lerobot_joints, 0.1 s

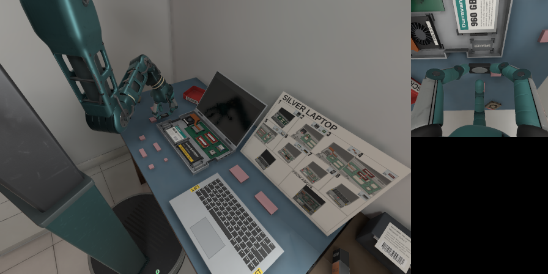R joints -23 -5 107 -34 -88 -102, 378 74 854, 5 12 -99, -56 83 7, 36, tips 0 -31 152, 27 16 152, -15 9 148. Torso joints 777. Base. Camera -140 -401 1419, 63 29 -72, 49 -87 8
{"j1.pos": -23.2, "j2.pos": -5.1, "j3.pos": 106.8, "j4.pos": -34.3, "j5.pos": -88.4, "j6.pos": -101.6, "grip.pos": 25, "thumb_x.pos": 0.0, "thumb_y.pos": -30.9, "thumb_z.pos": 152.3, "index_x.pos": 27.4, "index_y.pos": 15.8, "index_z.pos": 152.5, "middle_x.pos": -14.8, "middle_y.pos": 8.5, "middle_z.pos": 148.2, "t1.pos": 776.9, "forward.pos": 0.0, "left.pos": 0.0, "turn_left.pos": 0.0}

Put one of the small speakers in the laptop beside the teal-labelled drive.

{"j1.pos": -20.0, "j2.pos": -7.4, "j3.pos": 107.6, "j4.pos": -34.3, "j5.pos": -87.5, "j6.pos": -105.3, "grip.pos": 15, "thumb_x.pos": 0.0, "thumb_y.pos": -20.6, "thumb_z.pos": 148.9, "index_x.pos": 14.7, "index_y.pos": 9.0, "index_z.pos": 147.7, "middle_x.pos": -15.0, "middle_y.pos": 8.7, "middle_z.pos": 147.7, "t1.pos": 776.9, "forward.pos": 0.1, "left.pos": 0.0, "turn_left.pos": 0.0}
